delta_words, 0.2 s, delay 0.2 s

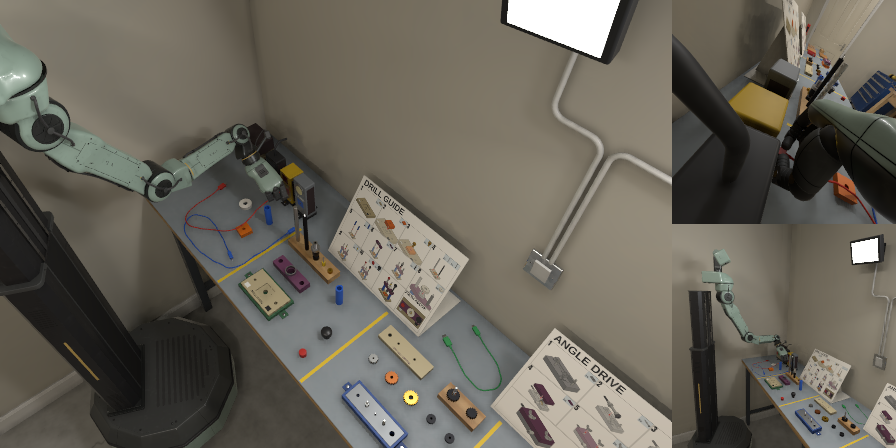R -201 1323 1218, 18 98 8, 57 -4 -82, 2, tips 23 40 129, 25 68 131, 8 54 75, -14 52 67. Base. Camera 1379, 0 77 64, 100 0 0

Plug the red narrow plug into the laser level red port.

R right 4 away 2 tipaway 0 close 2t502517492i503484490m500500500r500500500
